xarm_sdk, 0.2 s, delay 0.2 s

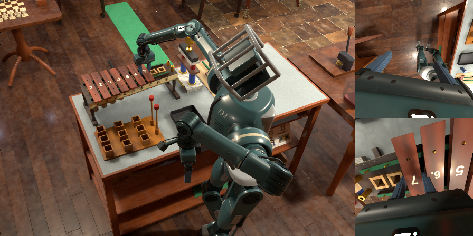R 416 -619 197, 0 0 -100, 93 38 0, 39. L 292 296 509, 0 0 -100, 0 -100 0, 110. Base. Camera 418 1110 1577, -8 -70 -71, -100 9 2
right.set_servo_cartesian([415.6, -619.3, 197.3, -179.8, -0.1, 112.1])
right.set_gripper_position(303)
left.set_servo_cartesian([292.0, 296.4, 508.5, -180.0, 0.0, -0.1])
left.set_gripper_position(850)
base.move(0.0, 0.0, 0.0)

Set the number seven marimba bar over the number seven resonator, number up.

right.set_servo_cartesian([415.7, -619.4, 192.5, -179.9, 0.0, 112.1])
right.set_gripper_position(0)
left.set_servo_cartesian([291.9, 296.5, 508.5, -180.0, 0.0, -0.1])
